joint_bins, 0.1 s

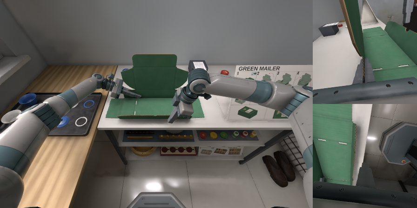R joints 71 38 -80 121 78 -79 -9, 497 -70 83, 1 29 -96, -100 -1 -1, 0. L joints 58 30 -66 54 -52 67 -91, 726 112 23, 0 -89 -46, -100 0 0, 2. Torso joints 662. Base. Head 0 49. Camera 133 2 624, 66 0 -75, 0 -100 0

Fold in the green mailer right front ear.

114 143 133 121 139 152 99 0 128 128 128 128 128 128 128 0 128 128 128 128 128 128
